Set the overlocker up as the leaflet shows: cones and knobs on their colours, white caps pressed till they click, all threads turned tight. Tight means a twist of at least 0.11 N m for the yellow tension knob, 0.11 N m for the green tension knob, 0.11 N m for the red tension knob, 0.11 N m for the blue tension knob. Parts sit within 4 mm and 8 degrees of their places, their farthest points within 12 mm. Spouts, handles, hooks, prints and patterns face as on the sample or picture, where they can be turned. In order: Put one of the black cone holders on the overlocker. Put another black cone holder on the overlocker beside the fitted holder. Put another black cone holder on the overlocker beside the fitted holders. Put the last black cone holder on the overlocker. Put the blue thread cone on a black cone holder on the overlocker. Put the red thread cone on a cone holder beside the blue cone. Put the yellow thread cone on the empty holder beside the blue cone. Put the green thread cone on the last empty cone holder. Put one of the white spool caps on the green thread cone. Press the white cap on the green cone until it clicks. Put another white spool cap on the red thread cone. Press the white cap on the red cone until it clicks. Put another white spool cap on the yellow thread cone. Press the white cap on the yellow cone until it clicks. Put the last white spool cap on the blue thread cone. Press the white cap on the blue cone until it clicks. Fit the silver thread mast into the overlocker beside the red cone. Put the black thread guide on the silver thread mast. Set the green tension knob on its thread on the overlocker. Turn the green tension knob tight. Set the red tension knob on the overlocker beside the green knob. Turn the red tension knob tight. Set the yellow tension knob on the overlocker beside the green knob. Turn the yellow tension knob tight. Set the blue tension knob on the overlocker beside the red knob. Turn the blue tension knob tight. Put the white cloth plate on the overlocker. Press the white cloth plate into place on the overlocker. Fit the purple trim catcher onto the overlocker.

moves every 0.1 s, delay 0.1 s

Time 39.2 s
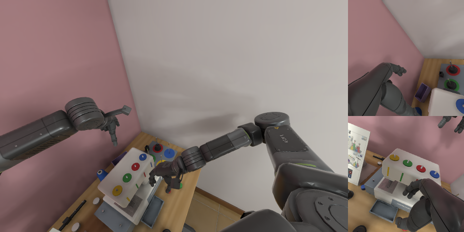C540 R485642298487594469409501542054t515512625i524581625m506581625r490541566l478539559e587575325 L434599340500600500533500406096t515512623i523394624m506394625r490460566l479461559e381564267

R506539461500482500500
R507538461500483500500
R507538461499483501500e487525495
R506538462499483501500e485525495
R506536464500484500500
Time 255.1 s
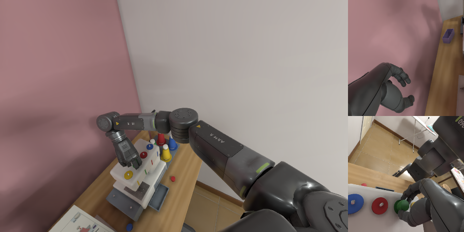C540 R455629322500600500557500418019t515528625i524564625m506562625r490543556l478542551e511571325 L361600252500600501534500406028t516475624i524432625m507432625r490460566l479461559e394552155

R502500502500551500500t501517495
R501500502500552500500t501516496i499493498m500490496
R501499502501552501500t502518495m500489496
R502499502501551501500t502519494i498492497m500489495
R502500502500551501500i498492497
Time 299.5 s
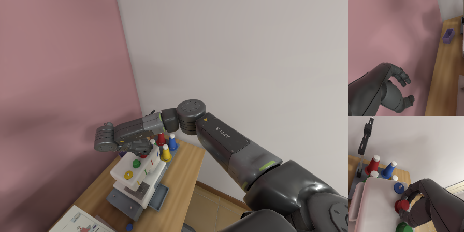C540 R461629335500600500592501540018t514530624i524564625m505563624r490540562l479539555e514565327 L361601252500600501534500406028t516475624i524432625m507432625r490460566l479461559e394552155

R502499501500550500500t505532487i497485495m500486494r500500497l500500498e483497491 Le500501500
R502499501500550500500t505530488i497486496l500500498e488500492
R502499501500550500500t504529489i497487496m500488495r500501497l500500498
R502499501500551500500t503526490i498487496l500501498
R502499500500550500500t503525491i498488496m500489496
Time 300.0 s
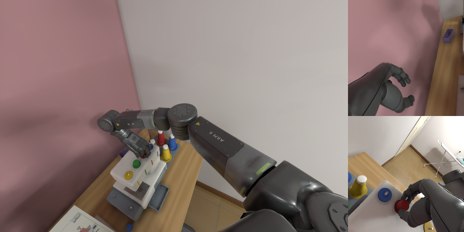C540 R461629335500600500590500457019t515530624i524564625m506564625r490540558l479540553e509566324 L361601252500600500534500406028t516475624i524432625m507432625r490460566l479461559e394551155

R502500500501550501500t503523492i498489496m500490496r500501499l500501499
R502500500501550501500t503522492l500501499
R502499500500550501500t503522493i498490497m500491496r500501499
R502499500500551501500t503523492r500501499
R502499500500550501500t503525491i498489496m500489495r499501499e548506515
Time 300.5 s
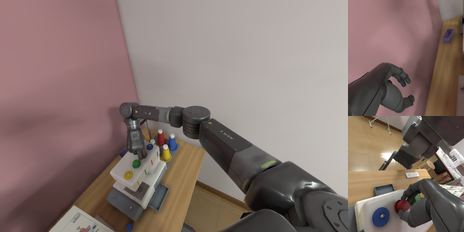C540 R461629335501600500509500400019t515530624i523564625m506564625r490542556l478541551e525572331 L361601252500600500534500406028t516475624i524432625m507432625r490460566l479461559e394551155

R501499500500551501500
R501499500500551501500t504526491i498487496r500501500
R501499500501550501500t504527490m500488495
R501499500501550501500t504528489i498486495
R501499500500549501500i498486495
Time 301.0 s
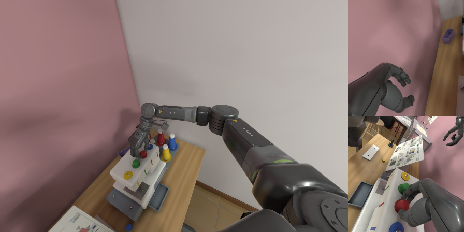C540 R461629335501600500424501435019t515530624i523565625m506564625r490543556l478541551e551573335 L360600252500600501534500406028t516475624i524432625m507432625r490460566l479461559e393551155

R501499500500544501500t503527490
R501499500500535501500
R500499499500520501500
Rt503526490i498487496
R500499500
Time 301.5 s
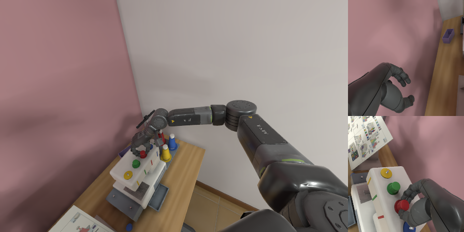C540 R461629335500600500402500480019t515530624i523564625m506564625r490543556l478541551e560569335 L360600252500600501534500406028t516475624i524432625m507432625r490460566l479461559e393552155

hold
R500498500t502519493i499491497m500491496
R500497500500498500500t501507498i500497499m500497499
R500495500500494500500t500499500i500501500m500501500
R501495500500483500500t500499500
R501496500500471500500t499499500i499502500m500502500
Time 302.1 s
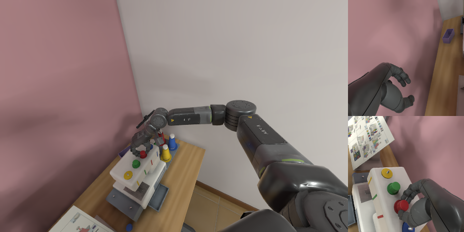C540 R461628335500600500405500469023t515527624i524566625m506565625r490543556l478541551e559570335 L360600252500600501534500406028t516475624i524432625m507432625r490460566l479461559e393551155

R501499500500460500500t500499500i500503500m500503500
R501500500500453500500t500494500i500506500m500506500r500499501l500499501
R501500501500449500500t500493500i500506500m500506500r500498504l501498503
R501500501500448500500t500495500i500504500l501498505
R501500500500449500500r500499507
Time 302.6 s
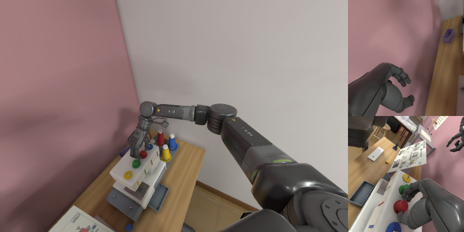C540 R461628335500600500453500412035t515522624i524572625m506571625r490541559l478540553e544573335 L360600252500600501534500406028t516475624i524432625m507432625r490460566l479461559e393551155

R501500500500449499500
R501499500501449499500r500500504l500500502
R501499500501448500500
R502500501501449500500r500500502l500500502
R502499501501449499500
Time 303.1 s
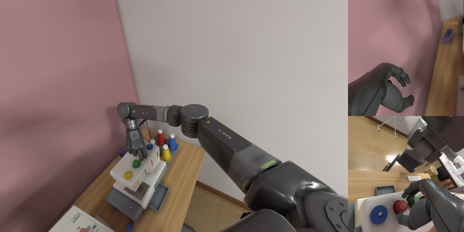C540 R461628334499600499545500411037t515521624i524573625m506572625r490541565l479539557e518569329 L361601252500600501534500406028t516475624i524432625m507432625r490460566l479461559e394551155

R502499501501448499500l500500502
R502499501501449500500
R502500501501449500500
R501500501501449500500
R501500500500449500500e506493504
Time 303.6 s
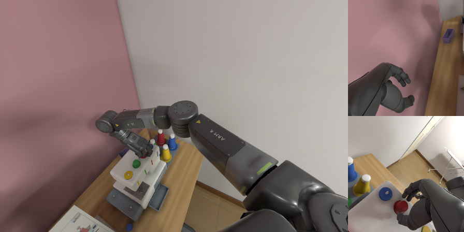C540 R461628335500600500599500486037t515521624i524573625m506572625r490541566l478539559e509564325 L361600252500600501534500406028t516475624i524432625m507432625r490460566l479461559e394551155

R501499501500449500500e513499507
R501499500500449500500e516502509
R501499500500450500500
R501499500500450500500e519476510
R501499501500450500500
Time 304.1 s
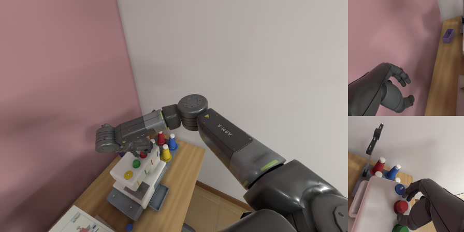C540 R461627335500600500561500579037t515521624i524573625m506572625r490541566l478539559e519557330 L361600252500600501534500406028t516475624i524432625m507432625r490460566l479461559e394551155

R501500500500450500500e529483511
R501500500500451500500
R501499500500456500500
R502499500500465500500
R501499501500480501500
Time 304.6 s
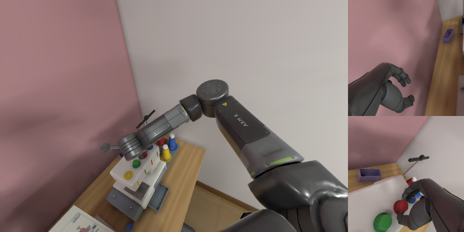C540 R461628335500600500487500599037t515521624i524573625m506572625r490541566l478539559e532551335 L361601252500600501534500406028t516475624i524432625m507432625r490460566l479461559e393551155

hold
hold
hold
R501502500t500503500i500498500m500498500
R502504500t500508500i500492500m500492500
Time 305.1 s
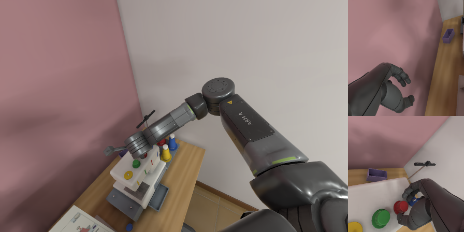C540 R461628335500600500476500597037t515521624i524573625m506572625r490541566l478539559e537549335 L361601252500600501534500406028t516475624i524432625m507432625r490460566l479461559e394551155

R501503501499502500500t500503500i500497500m500498500
R501501501499506500500t501510498i500496499m500496499r500500499l501500499
R501500500500516500500t500501500i500499500m500498500r500499500l501500500
R501499500500528500500t500498500i500497500m500496500
R500499501500540500500m500496501l500500501
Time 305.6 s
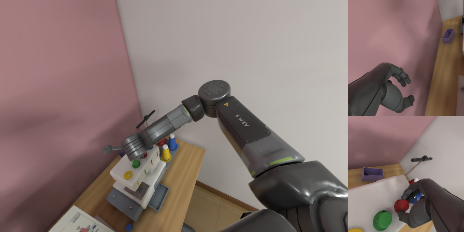C540 R461629334500600500493500600024t515527624i524567625m506566625r490540566l479539559e534551335 L360600252500600501534500406028t516475624i524432625m507432625r490460566l479461559e393551155

R500500501500547499500i500496500m500499500
R500500500500550499500i500496500m500501500
R501499500500550500500t501514497i499495499m500494497r500501498l500500499
R501499500500550500500t502527491i498490496m499487494r500500497l500500497e479531488
R502500499500550500500t504534486i497485494m499482492l501500497e480524488
